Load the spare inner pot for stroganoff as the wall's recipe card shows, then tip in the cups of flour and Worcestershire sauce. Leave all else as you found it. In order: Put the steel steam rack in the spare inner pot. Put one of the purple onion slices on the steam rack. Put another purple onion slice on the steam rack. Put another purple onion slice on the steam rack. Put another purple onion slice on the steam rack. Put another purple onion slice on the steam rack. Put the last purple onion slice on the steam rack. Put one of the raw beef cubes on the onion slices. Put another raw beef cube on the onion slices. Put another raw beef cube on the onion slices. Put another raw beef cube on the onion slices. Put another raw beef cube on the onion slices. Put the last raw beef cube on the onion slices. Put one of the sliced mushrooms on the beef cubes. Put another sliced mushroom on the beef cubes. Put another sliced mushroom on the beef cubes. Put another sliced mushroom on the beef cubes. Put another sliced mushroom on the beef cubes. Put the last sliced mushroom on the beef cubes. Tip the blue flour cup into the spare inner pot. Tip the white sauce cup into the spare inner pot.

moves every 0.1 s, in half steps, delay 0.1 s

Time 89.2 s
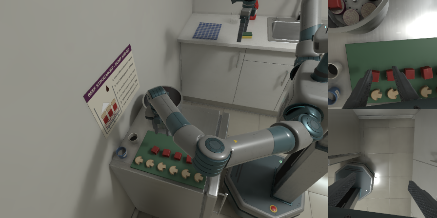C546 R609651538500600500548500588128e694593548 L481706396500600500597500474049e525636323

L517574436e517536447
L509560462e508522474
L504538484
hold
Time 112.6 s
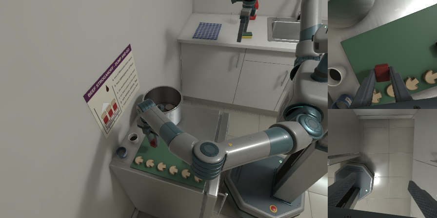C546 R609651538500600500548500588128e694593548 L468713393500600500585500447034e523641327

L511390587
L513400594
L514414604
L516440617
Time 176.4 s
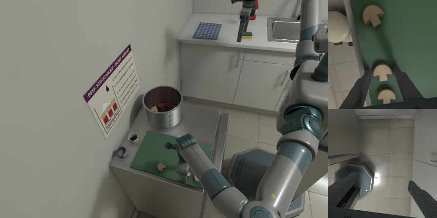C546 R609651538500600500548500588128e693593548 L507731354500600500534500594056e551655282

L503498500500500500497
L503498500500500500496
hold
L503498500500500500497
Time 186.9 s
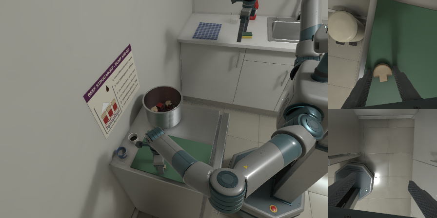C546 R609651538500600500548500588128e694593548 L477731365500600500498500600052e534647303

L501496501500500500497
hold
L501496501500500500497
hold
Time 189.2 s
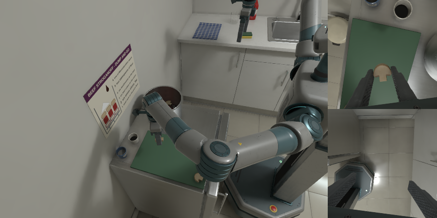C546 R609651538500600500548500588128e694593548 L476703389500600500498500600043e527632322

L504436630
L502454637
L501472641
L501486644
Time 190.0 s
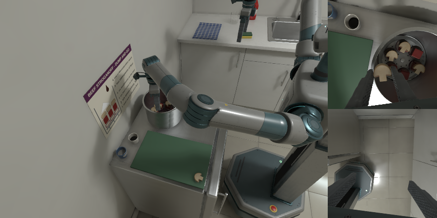C546 R609651539500600500548500588128e694593548 L476689437501600500498500600043e521624365

L501498636
L502498615
L504498586
L501498548
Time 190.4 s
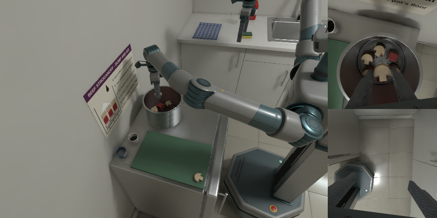C546 R609651539500600500548500588128e694593548 L476689460501600500498500600043e524627390

L501498520
hold
hold
hold
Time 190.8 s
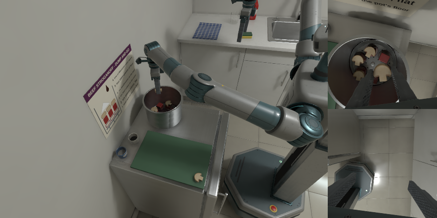C546 R609651539500600500548500588128e694593548 L475689467500600500498500600043e526629398

hold
L501516499
L500538500
L499568501
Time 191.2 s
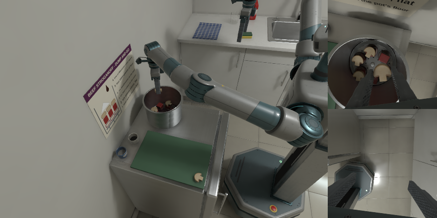C546 R609651539500600500548500588128e694593548 L475689467500600500498500600043e526629398

L497590503
L497604506e489552509
L497606506
L499592504
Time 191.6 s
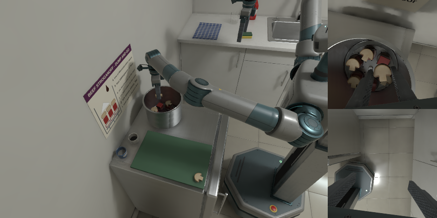C546 R609651539500600500548500588128e694593548 L475703468500600500498500600043e524635397

L500576503
L500554500
L500538500
hold
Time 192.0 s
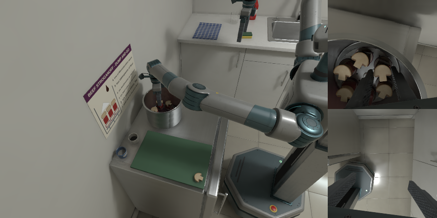C546 R609651539500600500548500588128e694593548 L474717469500600500498500600043e522642398

L501508499500500500509
hold
hold
hold
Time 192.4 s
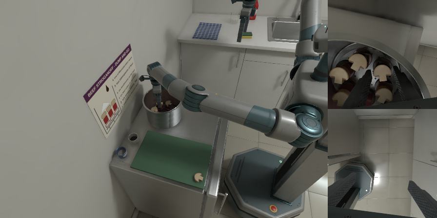C546 R609651539500600500548500588128e694593548 L474720469500600500498500600052e522644399

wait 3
L501498496
hold
hold
L501474496
L503448494
L504410493
L505384489
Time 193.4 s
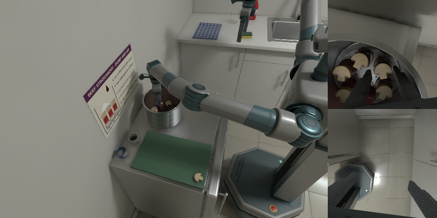C546 R609651539500600500548500588128e694593548 L474715469500600500498500600052e522642398

L508368483500502500500
L513366471500504500500
L524390443500508500500
L534418411500512500504
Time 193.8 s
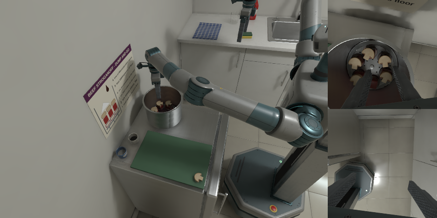C546 R609651539500600500548500588128e694593548 L476694466500600500500500600052e524632396

L543456381500514500500e485448362
L549482367501514499500
L553500363500514497500
L554506364500514497500
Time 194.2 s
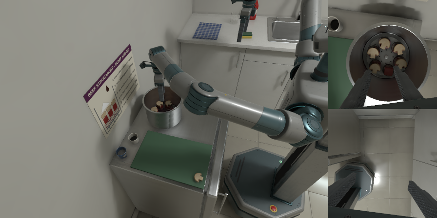C546 R609651538500600500548500588128e694593548 L482687448499600500507500600056e523622375

L554512364499516499500
L554516364499516499500
L553522363499516499500
L553528363500514497500
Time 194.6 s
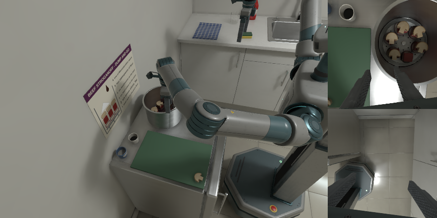C546 R609651539500600500548500588128e694593548 L491689426499600500516500599056e523621349

L553534366500514497500e525528369
L553540368500514497500
L552546370499516499500
L552548373499516499500
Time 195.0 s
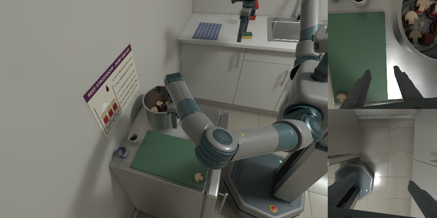C546 R609651538500600500548500588128e694593548 L500694404499600501524499597056e528625326

L552550373499516499500
L552548373499514499500
L552548373499514499500e559562385
L550548374499514499500e566566389
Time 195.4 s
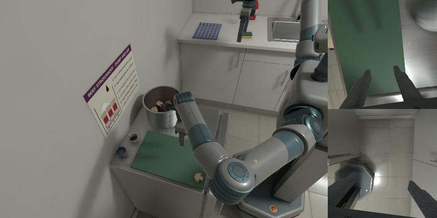C546 R609651538500600500548500588128e694593548 L507702386499600501532500595056e536635305

L550550374499516499500e573572393
L550550374499516499500
L549550378499516499500
L546552387499514499500
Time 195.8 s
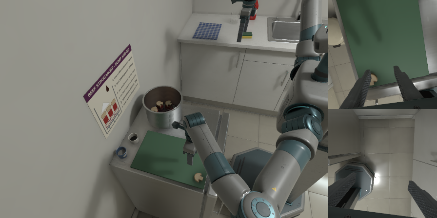C546 R609651538500600500548500588128e694593548 L517711362499600501541500591056e548647286

L534552417
L524550448
L512536476
hold
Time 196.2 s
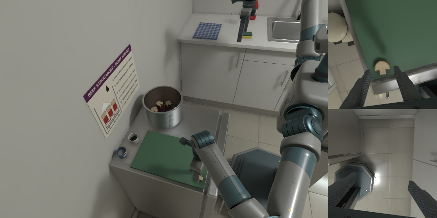C546 R609651538500600500548500588128e693593548 L522720349500600501546499589056e561660274

hold
hold
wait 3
L502498504
hold
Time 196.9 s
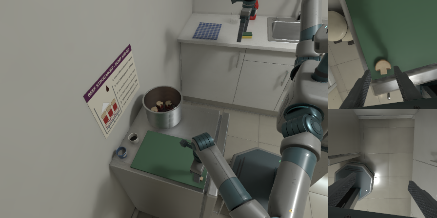C546 R609651538500600500548500588128e693593548 L522721348500600500546500589056e562661273

hold
hold
hold
L503518500
L503538500500498500500
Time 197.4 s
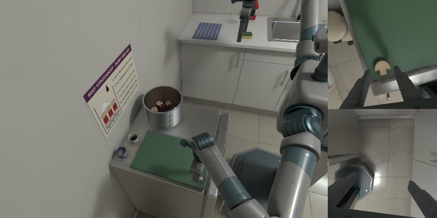C546 R609651538500600500548500588128e693593548 L522721349500600500546500589056e562661273

L503552500
L501548501
L503532500500498500500
hold
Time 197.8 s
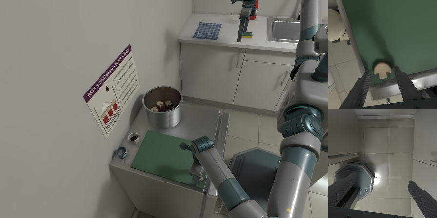C546 R609651538500600500548500588128e693593548 L522729349500600500545500589056e562661273

hold
hold
L501498501500500500497
L501498501500500500496
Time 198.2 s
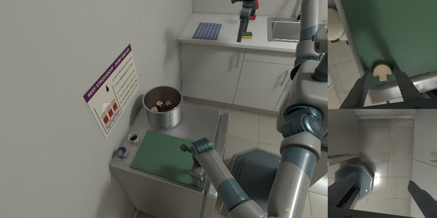C546 R609651538500600500548500588128e693593548 L522731349500600500544500590056e562662273

hold
L501498499500500500497
hold
L501498499500500500497
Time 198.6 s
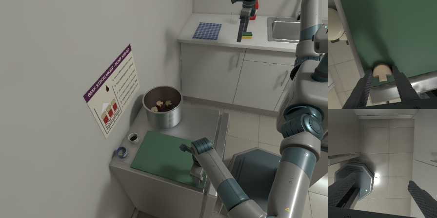C546 R609651538500600500548500588128e693593548 L522731349500600500544500590049e561662274

hold
L503498500500500500497
hold
hold
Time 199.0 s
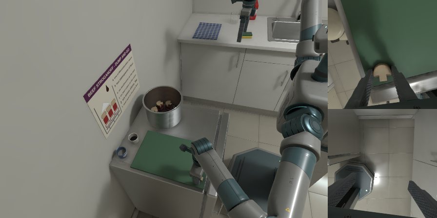C546 R609651538500600500548500588128e693593548 L522731349501600500544500590044e562662273

L503498500501500501497
hold
hold
hold
L501474501
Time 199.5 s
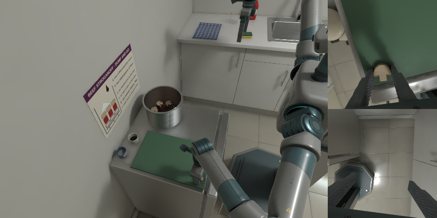C546 R609651538500600500548500588128e693593548 L522731349500600501544500590043e562662273

L500450506500502500500
L494422524499506501500
L489410550499512501500
L482414580499520499500e428426561
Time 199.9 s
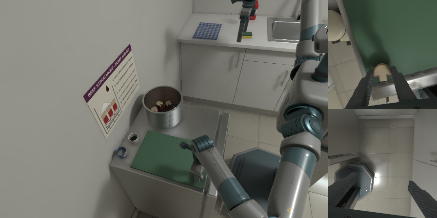C546 R609651538500600500548500588128e693593548 L522724350500600501545499589043e561661274

L476424604499526499500e415408584
L471434615499530499500
L471438621500532500500
L471440621501532501500
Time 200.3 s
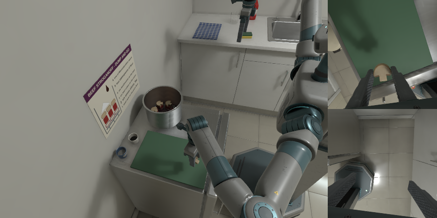C546 R609651538500600500548500588128e693593548 L518711365500600500557500582043e548647286

L472442622501532501500
L471442621501532501500e441430615
L471442624500532500500
L470444625501532501500
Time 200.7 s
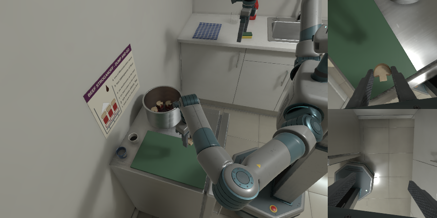C546 R609651538500600500548500588128e694593548 L513703382500600500569500572043e536635304

L470450625503530500500
L471458627503530500500
L468464627501530501500e465466630
L468472630501532501500e470472634
